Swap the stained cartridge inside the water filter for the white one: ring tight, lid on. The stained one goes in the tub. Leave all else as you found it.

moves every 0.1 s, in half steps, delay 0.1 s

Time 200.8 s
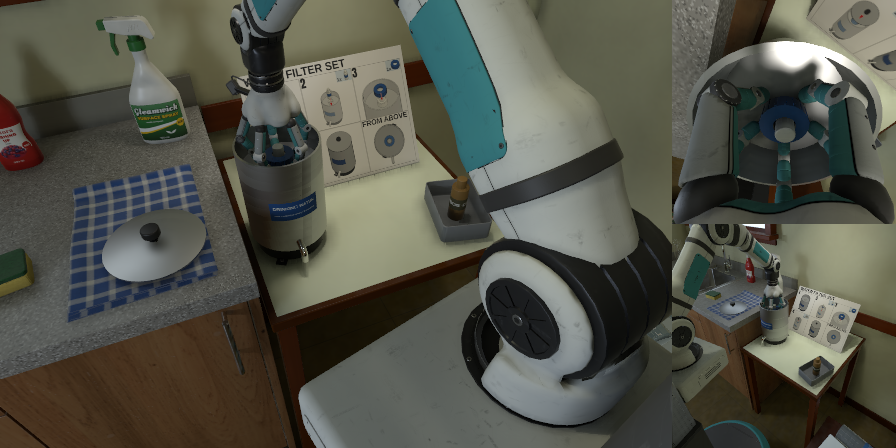C543 R469628432501600500600499503065t500460647i539488647m524533647r476533646l461488647e514511358

R504498499501408501500t500502500i498500500m499498500r501499500l502500500
R503498497501408501500t500505500i495501500m497495500r503496500l505501500
R501498499500414500500
R501498499500444500500t500505500i495502500m497495500r503496500l505502500
R503498500500474500500t500505500i495502500m496495500r503496500l505502500
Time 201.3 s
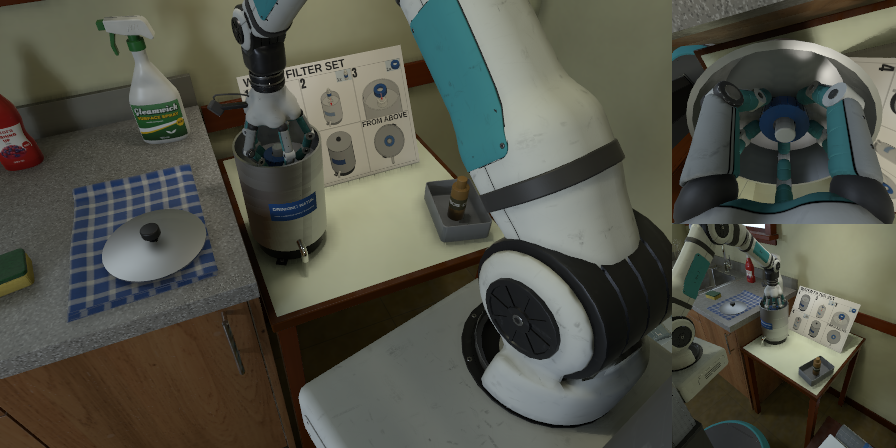C543 R469628432500600500566500575058t500463647i535488647m522530647r478530646l464488647e514510358

Rt500505500i495502500m499499499r500501500l505502500
Rt500506498i492503497m494492496r505494497l508503497
Rt500518492i475508488m484478487r516479489l525508488
Rt500529484i462512475m476466475r524467476l538512475
R503498500t500532481i459513471m474463471r526465472l542514471
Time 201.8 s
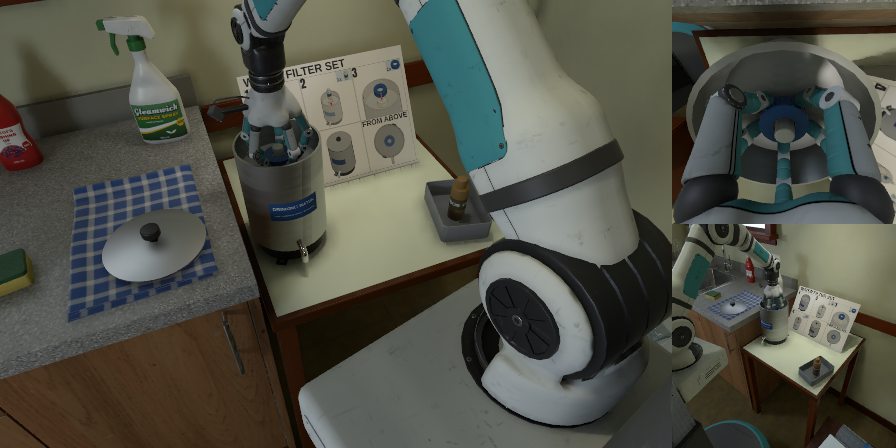C543 R469628432500600500557500582053t500467647i532490647m520528647r479528646l468489647e514510358

Rt500531482r526466473l541514472
R503496500500502500500i460513472
R503496500500516500500m474465471
R503496500500536500500
R503496500500566500500
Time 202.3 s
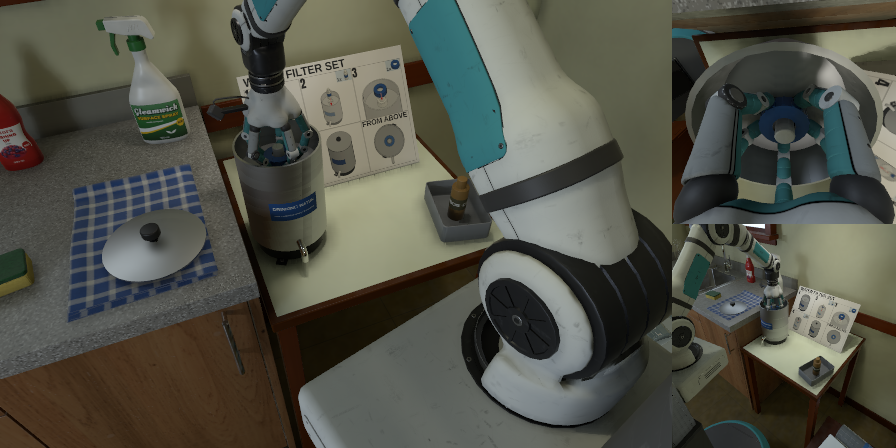C543 R469628432500600500563500577051t500468646i531490646m520527646r480527646l469490646e514511358

R503496500500592500500
R503496500500604500500
R503496500500608500500
R504496499501608501500
R504496499501602501500m472466471l540512472
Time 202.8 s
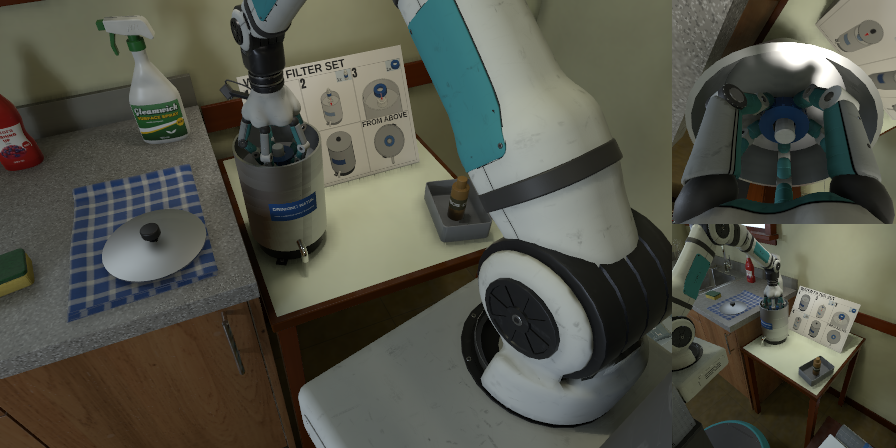C543 R469628432500600500600500502051t500468646i531489646m521527646r481528646l468491646e514511359

R504496499500580500500
R503496500500552500500i460516472m470467472r523465473l540510473
R503496500500528500500i462520472m467470472r519463474l541505474
Ri463522472m464472472r516461474l541500474
Ri464524472m463472471r515460474l542498474
